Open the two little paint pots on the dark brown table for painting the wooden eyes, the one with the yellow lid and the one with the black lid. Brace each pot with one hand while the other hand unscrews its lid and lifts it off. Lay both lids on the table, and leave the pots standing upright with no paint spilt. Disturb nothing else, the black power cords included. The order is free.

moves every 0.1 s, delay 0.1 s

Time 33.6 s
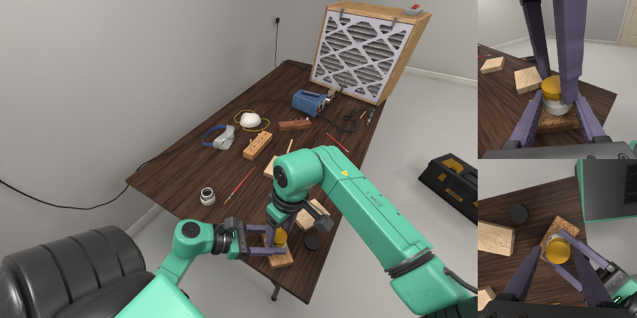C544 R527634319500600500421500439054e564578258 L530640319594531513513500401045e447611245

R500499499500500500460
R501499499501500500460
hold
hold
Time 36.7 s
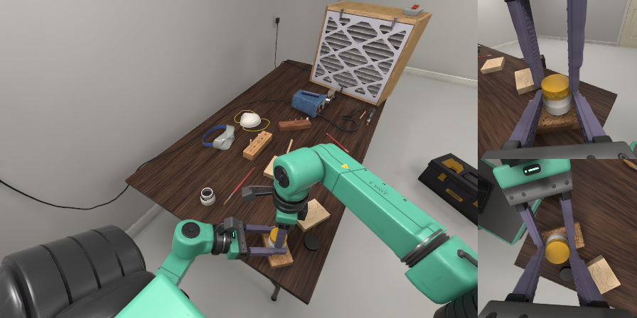C544 R527633319499600499499501600040e567569259 L530640320594531513514500401045e447611245

R500499499500447499500 L500499498
R500499499500447499500
R500499499501447500500
R500499499501447500500
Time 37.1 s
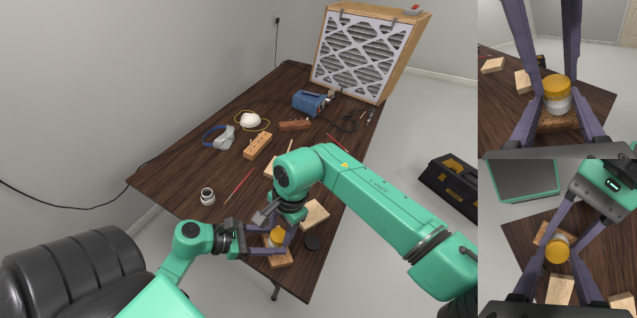C544 R527633319500600500428500569040e567568260 L530640319594531513513500401045e447611245

R500499499500447500500
R500499499500446500500e499501500
R500498499500450500500
R501496499500469500500
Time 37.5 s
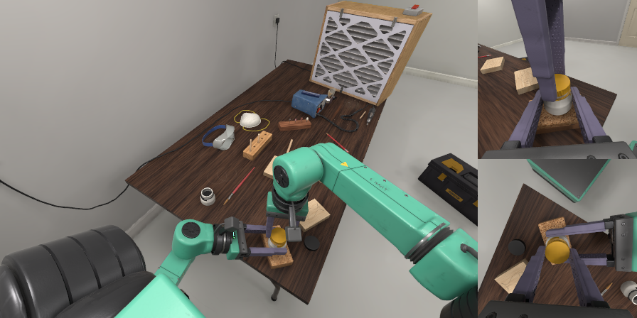C544 R527633319500600500400500496040e567567260 L530640319594531513513500401045e447611245

R500493499
R500495499
R500498499501500500500
hold
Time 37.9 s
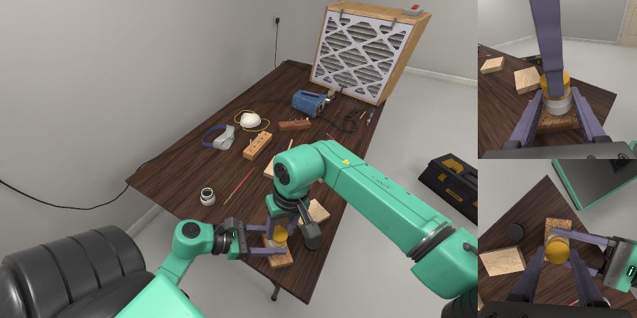C544 R527631319500600500402500478040e567567260 L530640319594531513513500401045e447611245

hold
R500494499500503500500 L497499506500498500500
R501489499500506500500 L493498514500495500500
R504488497500510500500 L488497524501491500500
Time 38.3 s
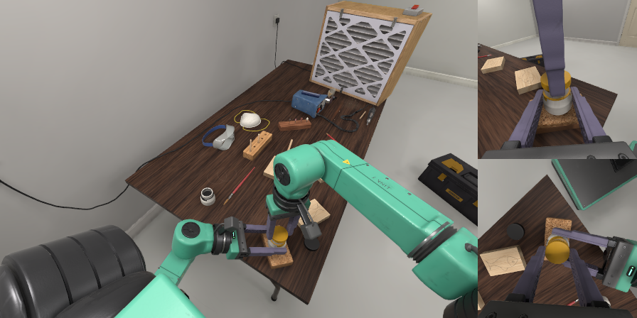C544 R527630319500600500402500481040e568566260 L529640321594531515516500401045e447611246

R509490495500514500500 L484496532501488500500
R516496492500516500500 L482496537500485500500
R522503491499516500500 L480497539500484500500e508505505
R524508490499516500500 L480503538501485500500e511506506
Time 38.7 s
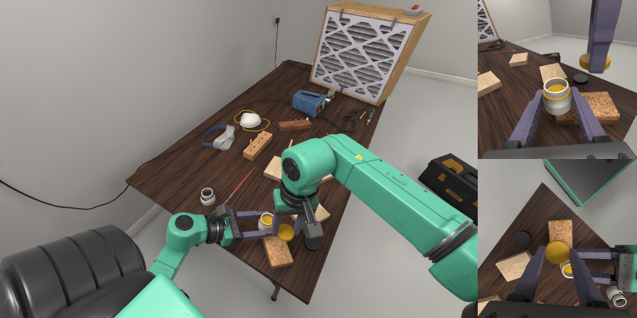C544 R532627317500600500400500502040e574565257 L522639336590531532534500406045e449612248

R523510490500517500500 L483509535501486500500
R521512491500517500500 L489516522500491500500
R518515492500517500500 L495520508500496500500
R514518493500516500500 L498517501
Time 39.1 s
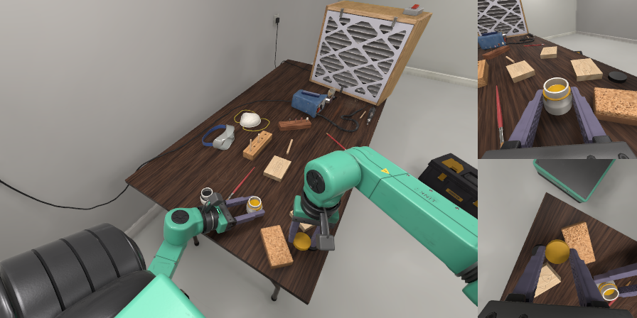C544 R541632314500600500404500527040e580568252 L516644349584530546548500412045e453614251

R510520494500516500500 L500512499
R507523496500517500500 L500506499
R504525498500516500500
R501523499500514500500
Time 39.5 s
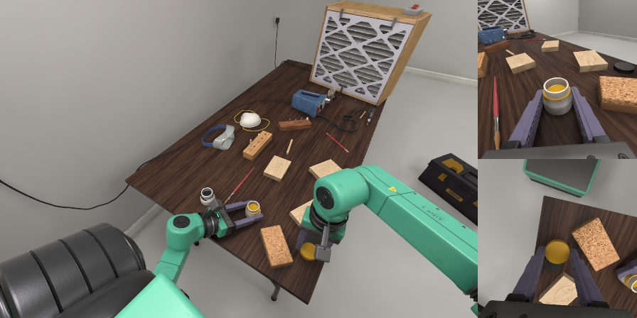C544 R546642312500600499414500551040e581573250 L515649349583531546549500413045e454614252

R500520499501513500500 L500499499
R500516499501510499500
R500511499500506500500
R500505499500503500500
